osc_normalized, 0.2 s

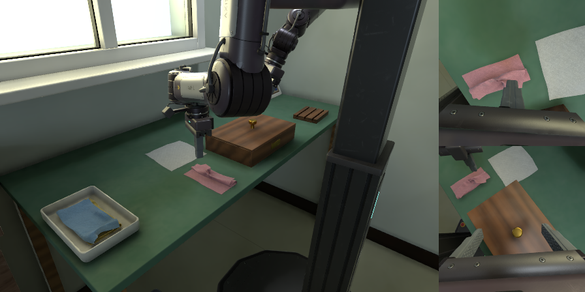R 274 -182 183, 27 38 -88, 82 -57 0, 110. L 311 84 68, -5 4 -100, 85 -52 -7, 0. Base. Camera -196 668 482, 53 -72 -45, -81 -59 0

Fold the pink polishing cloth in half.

[0.000, 0.000, 0.000, 0.000, 0.000, 0.000, -1.00, -0.035, -0.015, -0.007, 0.010, 0.008, -0.218, 1.00, 0.000, 0.000, 0.000]
